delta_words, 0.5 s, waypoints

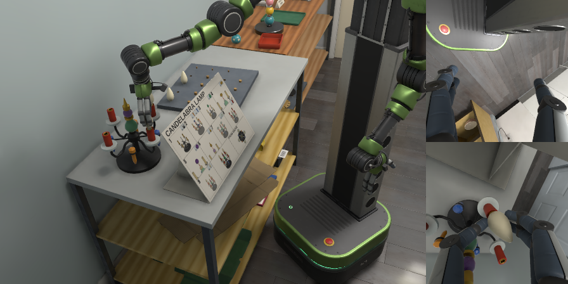R -291 795 1145, 1 95 -30, 3 -30 -95, 27, tips 0 -22 145, 12 22 146, -12 22 147. L 589 1145 1144, 33 92 21, 78 -39 49, 126, tips 0 75 145, 12 -74 147, -12 -74 147. Base. Camera 1810, -5 62 78, 100 7 0

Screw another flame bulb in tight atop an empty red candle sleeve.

R right 4 up 1 near 2 cw 73 tipright 1 close 15t500515495i500489497m500489497 L right 0 B500500500
